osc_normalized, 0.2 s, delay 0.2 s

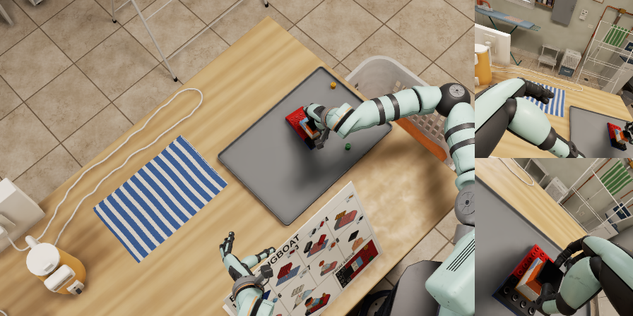R 532 -411 84, 2 -1 -100, 80 -60 3, 16, tips 14 19 91, 15 58 91, 5 38 53. L 547 43 362, -15 -84 -53, -98 6 19, 81, tips 13 10 103, 18 -89 104, 3 -90 105. Base. Camera 355 363 1701, 20 -35 -92, -94 -34 -8

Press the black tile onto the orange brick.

[0.000, 0.000, 0.000, 0.000, 0.000, 0.000, 0.97, 0.000, 0.000, 0.000, 0.000, 0.000, 0.000, 0.000, 0.000, 0.000, 0.000, 0.000, 0.000, 0.000, 0.000, 0.000, -1.00, 0.000, 0.000, 0.000, 0.000, 0.000, 0.000, 0.000, 0.000, 0.000, 0.000, 0.000, 0.000]
